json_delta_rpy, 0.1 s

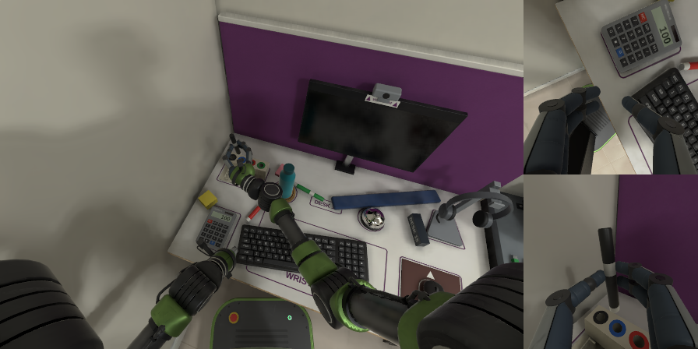R 665 95 915, 97 23 10, 22 -97 14, 11, tips 0 -15 145, 12 13 146, -12 14 146. L 279 127 829, 27 16 -95, 65 -76 6, 30, tips 0 25 145, 12 -23 146, -12 -23 147. Base. Head 0 57. Camera 102 1 1599, 54 0 -84, 0 -100 0

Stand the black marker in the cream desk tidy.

{"right": {"position": {"x": 5.1, "y": 3.5, "z": -8.1}, "rotation": {"roll": 0.6, "pitch": 0.5, "yaw": -0.2}, "grip": 0.00}, "left": {"position": {"x": 0.3, "y": 0.4, "z": -0.2}, "grip": 0.25}}
